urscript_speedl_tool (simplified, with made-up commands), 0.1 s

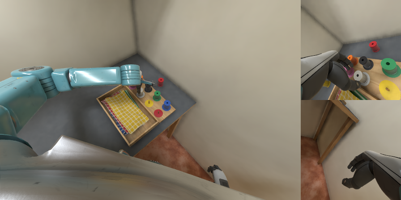R 296 703 -9, 3 100 9, 28 -10 96, 34, tips 15 22 125, 21 71 125, 4 71 126. L -61 502 397, 0 100 0, 7 0 -100, 49, tips 15 -15 125, 21 -79 125, 4 -79 125. Base. Camera 1365, 0 85 53, 100 0 0

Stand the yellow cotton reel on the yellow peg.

right: speedl(in_tool([0.000, 0.000, 0.000, 0.00, 0.00, 0.00]), a=5)
right: rq_move(164)
right: set_thumb([0.000, 0.000, 0.000])
right: set_index([0.000, 0.000, 0.000])
right: set_middle([0.000, 0.000, 0.000])
left: speedl(in_tool([-0.078, -0.039, -0.027, 0.00, 0.00, 0.00]), a=5)
left: rq_move(125)
left: set_thumb([0.000, 0.000, 0.000])
left: set_index([0.000, 0.000, 0.000])
left: set_middle([0.000, 0.000, 0.000])
set_base([0.000, 0.000, 0.00])
